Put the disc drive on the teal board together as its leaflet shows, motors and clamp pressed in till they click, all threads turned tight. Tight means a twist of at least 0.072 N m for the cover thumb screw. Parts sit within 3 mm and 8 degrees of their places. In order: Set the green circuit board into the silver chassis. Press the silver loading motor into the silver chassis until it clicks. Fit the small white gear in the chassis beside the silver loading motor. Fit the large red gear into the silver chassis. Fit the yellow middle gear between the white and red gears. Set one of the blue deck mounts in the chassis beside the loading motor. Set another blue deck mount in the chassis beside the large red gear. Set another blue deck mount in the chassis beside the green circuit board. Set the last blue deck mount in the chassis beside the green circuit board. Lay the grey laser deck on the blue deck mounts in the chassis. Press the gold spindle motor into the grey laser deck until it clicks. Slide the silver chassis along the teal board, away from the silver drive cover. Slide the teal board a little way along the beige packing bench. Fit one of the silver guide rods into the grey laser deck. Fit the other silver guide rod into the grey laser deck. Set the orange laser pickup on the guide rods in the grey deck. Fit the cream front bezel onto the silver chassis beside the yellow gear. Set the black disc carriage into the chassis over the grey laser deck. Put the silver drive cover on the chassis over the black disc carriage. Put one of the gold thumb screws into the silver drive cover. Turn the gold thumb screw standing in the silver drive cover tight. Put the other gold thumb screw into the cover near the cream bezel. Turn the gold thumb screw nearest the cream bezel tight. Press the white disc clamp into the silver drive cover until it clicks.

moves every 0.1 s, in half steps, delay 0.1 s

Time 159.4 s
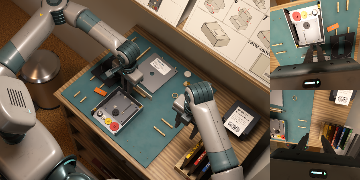C559 R553787377500600500575500433056e569740297 L500815442500600500431501573015e427744486

L494508639500520500500
L493508640503522500500
L494508641503522500500
L494508641502522499500
L494508641502522499500
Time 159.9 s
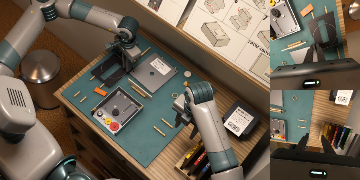C559 R553787377500600500575500433056e569740296 L500817472500600499444500583015e417748492

L494508639502522499500
L494508639502520499500
L494508639502520499500
L495510633502516499500
L495514612
